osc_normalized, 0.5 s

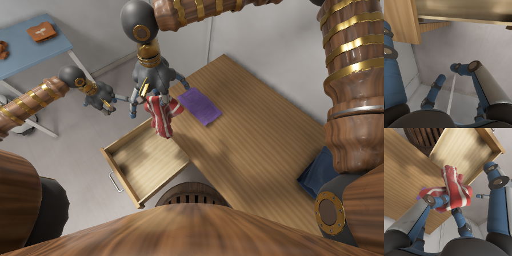R 469 119 1093, 0 0 -100, 83 56 0, 0, tips 0 -9 179, 116 0 177, 1 10 179, -116 0 177. L 602 422 870, 24 -7 -97, -97 -1 -24, 24, tips 0 22 179, 146 0 158, 0 -22 179, -146 0 157. Base. Head 0 63. Camera 100 4 1592, 45 0 -89, 0 -100 0

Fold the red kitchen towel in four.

[0.085, -0.141, 0.160, 0.007, 0.004, 0.456, 1.00, 0.000, 0.000, 0.000, 0.000, 0.000, 0.000, 0.000, 0.000, 0.000, 0.000, 0.000, 0.000, 0.000, 0.000, 0.000, 0.000, 0.000, 0.000, 0.75, 0.000, 0.000, 0.000, 0.000, 0.000, 0.000, 0.000, 0.000, 0.000, 0.000, 0.000, 0.000, 0.000, 0.000, 0.000, 0.000, 0.000]
